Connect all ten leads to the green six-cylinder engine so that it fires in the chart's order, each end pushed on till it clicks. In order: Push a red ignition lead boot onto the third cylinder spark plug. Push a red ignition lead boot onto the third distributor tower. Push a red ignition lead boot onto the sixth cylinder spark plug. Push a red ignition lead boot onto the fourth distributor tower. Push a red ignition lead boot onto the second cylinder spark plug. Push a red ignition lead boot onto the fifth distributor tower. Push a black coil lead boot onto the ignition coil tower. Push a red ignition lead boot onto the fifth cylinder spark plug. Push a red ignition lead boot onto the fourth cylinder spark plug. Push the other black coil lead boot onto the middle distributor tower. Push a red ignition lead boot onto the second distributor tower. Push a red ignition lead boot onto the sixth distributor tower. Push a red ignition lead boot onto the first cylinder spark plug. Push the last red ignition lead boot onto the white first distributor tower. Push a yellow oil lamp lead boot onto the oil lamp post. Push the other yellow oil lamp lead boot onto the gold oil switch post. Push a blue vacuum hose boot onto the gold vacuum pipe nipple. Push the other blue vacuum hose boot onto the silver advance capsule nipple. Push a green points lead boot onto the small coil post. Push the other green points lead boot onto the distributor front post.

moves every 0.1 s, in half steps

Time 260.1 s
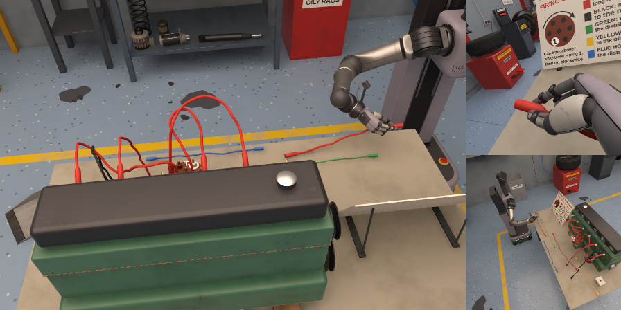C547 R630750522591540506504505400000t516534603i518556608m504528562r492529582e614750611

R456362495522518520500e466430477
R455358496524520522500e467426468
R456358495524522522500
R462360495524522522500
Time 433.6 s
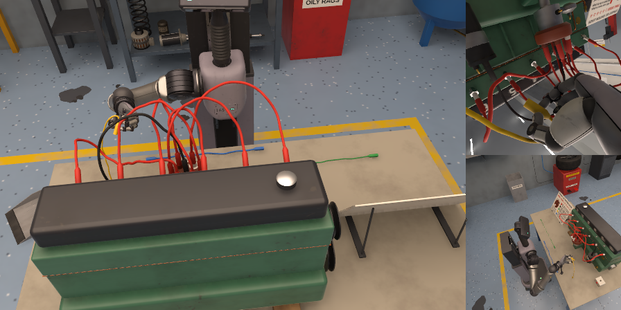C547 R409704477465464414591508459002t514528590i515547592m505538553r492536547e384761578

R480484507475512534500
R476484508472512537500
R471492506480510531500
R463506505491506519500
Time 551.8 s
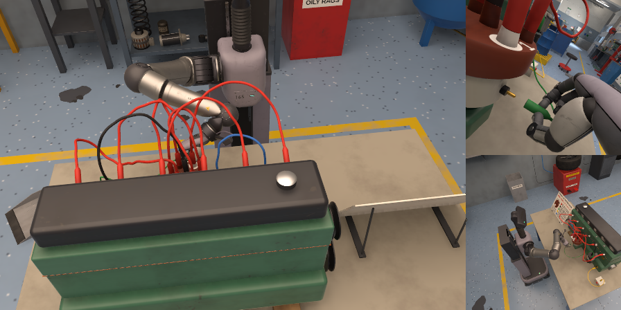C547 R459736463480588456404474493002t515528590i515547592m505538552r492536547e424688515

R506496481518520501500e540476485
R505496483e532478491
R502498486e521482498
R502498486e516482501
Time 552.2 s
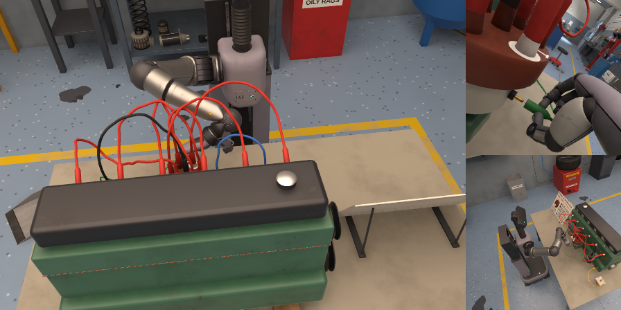C547 R459736461477590464403474498002t515528590i515547592m505538552r492536547e430685514

R504498484e516484501
R504498484e516484501
R504498484e516484501
R502498483e516484501
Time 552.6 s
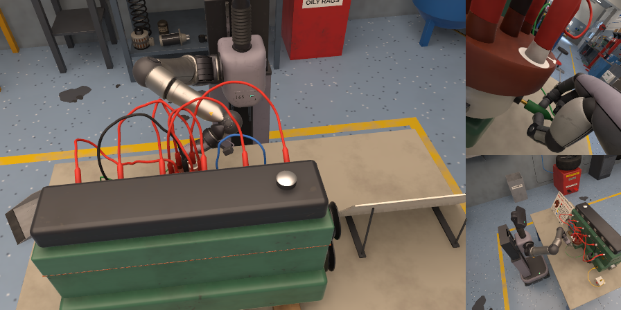C547 R459735459477590464403474498002t514528590i515547592m505538552r492536547e432682514

R503498481t503509496i502491495e517486499
R505500480t503511495i502490494e518486501
R505500477t504512494i502489493e520486499
R503500476t504514493i501487492e520488499
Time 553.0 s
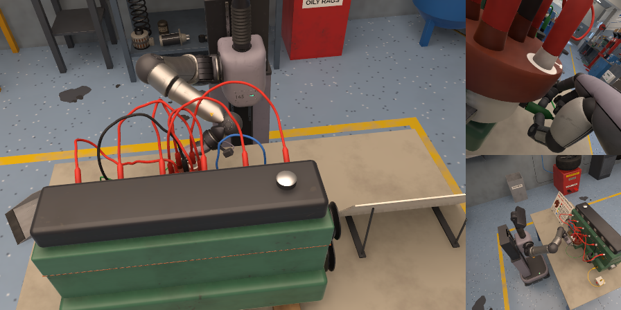C547 R459735457477590464403474498001t513528590i517546591m505538552r492536547e435680514

Rt505515492i502486491e514490499
Rt505516492
R502500486t506516492
R502500486
hold
Rt505515492
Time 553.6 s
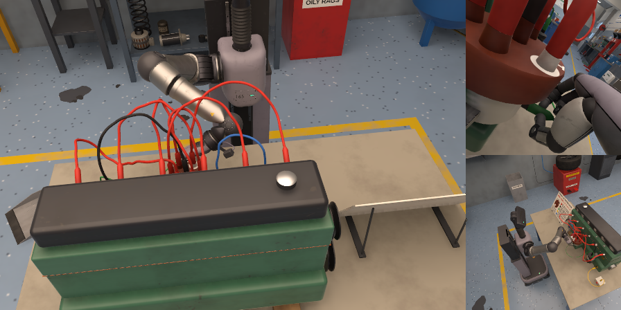C547 R460735456477590464403474498001t511528590i516546591m505538552r492536547e436679514

hold
R501500493
R501500499e503490506
R500500506e505484510
R499500510e505482513
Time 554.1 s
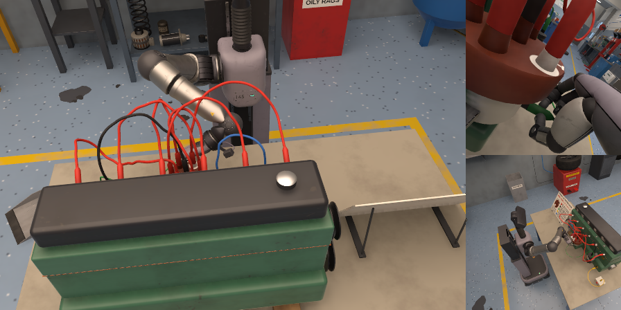C547 R460735456477590464403474498001t512528590i516546591m505538552r492536547e437677515

Re505486510
hold
R500500506t502511495i502490494
Rt502513494i502489493
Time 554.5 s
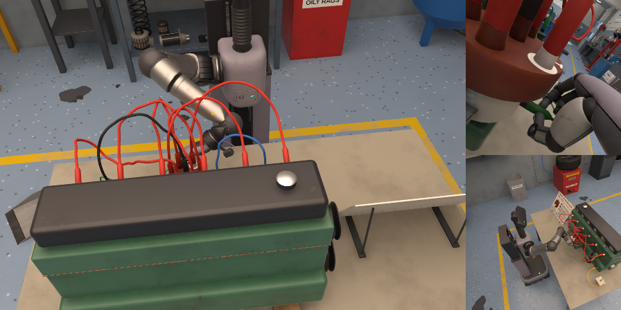C547 R459735457477590464403474498001t513528590i516546591m505538552r492536547e437676516

Rt503514493i503487492
Rt503516491i503486490
Rt502512494i501489493
Rt501504498i501496498
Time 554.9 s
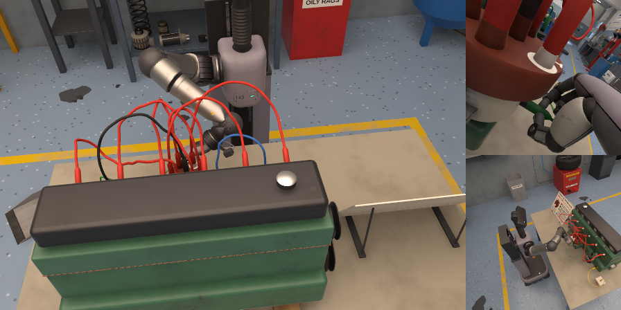C547 R459736457477590464403474498001t514528590i516546591m505538552r492536547e437676516

Rt500499500i500501500
Rt500498500i500502500
Rt499497500i500503500
Rt499496500i500504500
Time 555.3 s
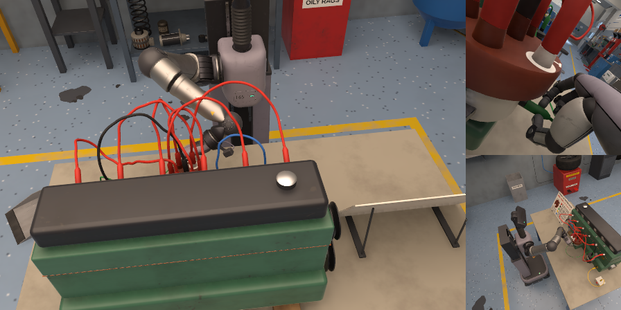C547 R459736457477590464403474498006t513525590i516549592m505538552r492536547e437676516

Rt500492500i499512500m500499504r500499504
Rt500493501i498510500m500498506
Rt501498500m500499507r500499504
Rm500500505r500499505
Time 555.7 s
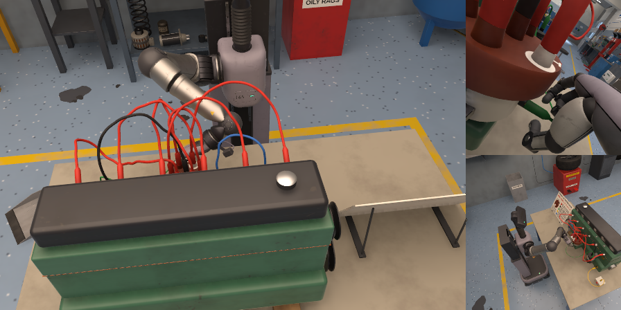C547 R459736457477590464403474498016t513519591i515559592m505536559r492535551e437676516

Rm500500504
Rr500499504
hold
R503496503
R504492504e507488507
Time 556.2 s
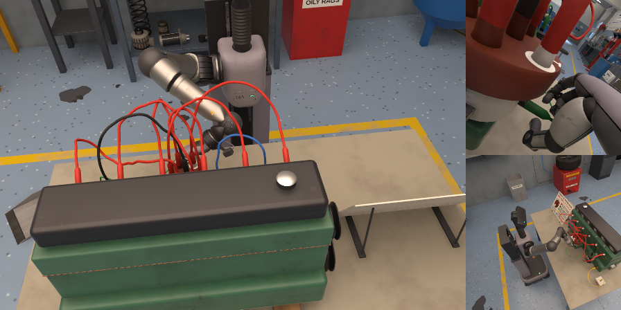C547 R459736457477590464403474498015t514520590i514559592m505536562r492534556e437676516

R505482510e513474515
R508470515e520460526
R513456528500496500500e519452539
R517446540500492500500
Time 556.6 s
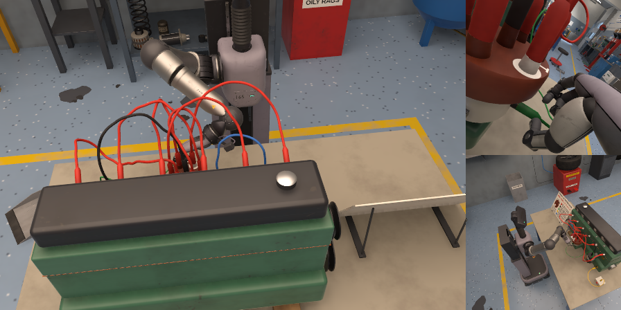C547 R460731460477590464403474497015t514520590i514559592m505536562r492534556e439671519

R525442558500480500500
R533444573503470500500
R539450587503460500500
R545454596501454501500e451484563
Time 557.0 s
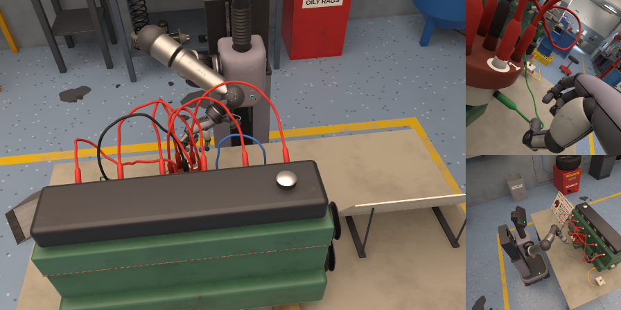C547 R466723471483591461405475482015t514520590i514559592m505536562r492534556e437665528

R547458600500448500500e445494561
R545460596499450501500e446500556
R533470571499462501500
hold
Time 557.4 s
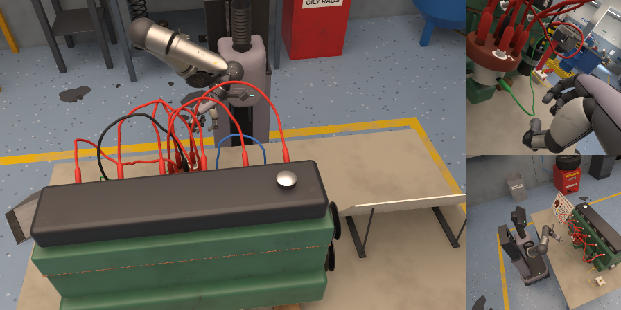C547 R472717484493590457412474459015t514520590i514559592m505536562r492534556e429664537

hold
R504498504
hold
hold
Rt500496500i499504500
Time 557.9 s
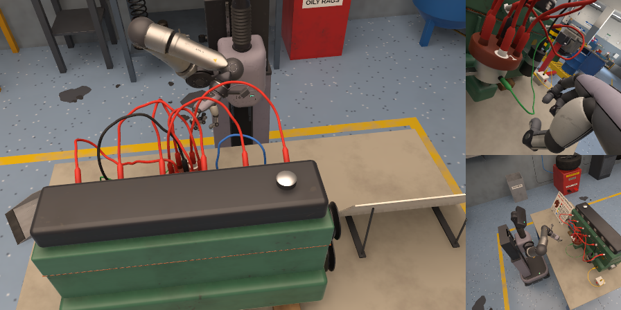C547 R473717485494590457413474457015t514520590i514559592m505536562r492534556e428664539

Rt498489502i498512502
Rt499485508i498519511
Rt499483513i499524512
Rt500479510i500518508
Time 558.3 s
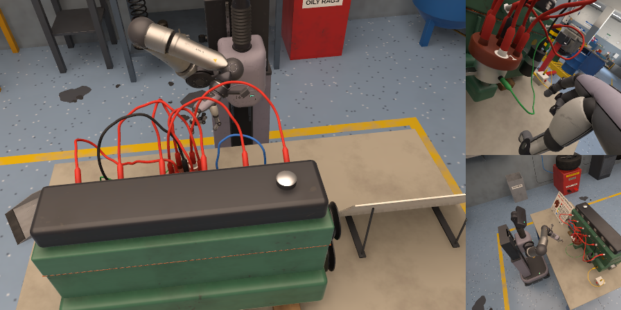C547 R473717485494590458413474457045t513502601i512584604m505536562r492534556e428664539

Rt502484505i501509501
Rt500491501
Rt500497499
Rt499499500
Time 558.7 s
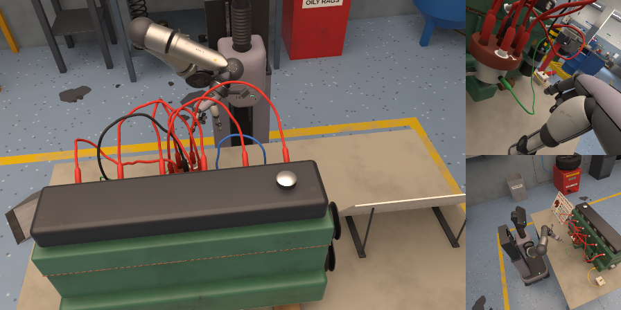C547 R473717485494590458413474457058t513490603i513586605m505536562r492534556e428664539

hold
hold
hold
hold
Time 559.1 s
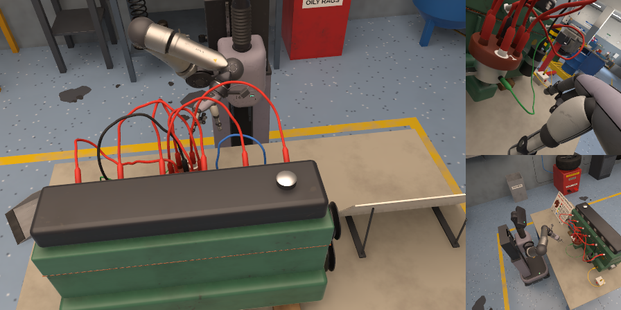C547 R473717485494590458413474457059t513489603i513586605m505536562r492534556e428664539

hold
hold
